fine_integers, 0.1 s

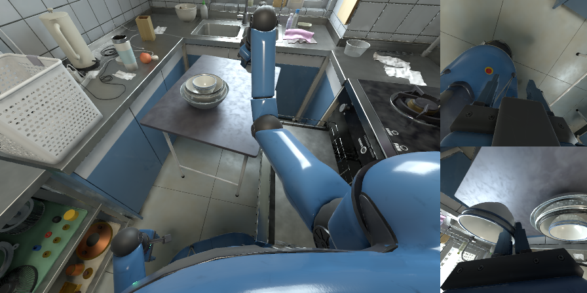R 761 -310 541, 58 -8 -81, -40 84 -37, 12. L 230 222 127, 2 0 -100, 97 -26 2, 60. Base. Head -15 53. Camera 102 -19 878, 58 -16 -80, -26 -97 0
76108,-30962,54100,-6810,24498,-3218,1180,22985,22184,12676,24805,19096,225,6008,0,0,0,-2610,9252

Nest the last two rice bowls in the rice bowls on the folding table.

77442,-25639,54956,-7255,24293,-3230,36,22960,22190,12683,24798,19090,224,6008,-3,5,2,-2607,9252
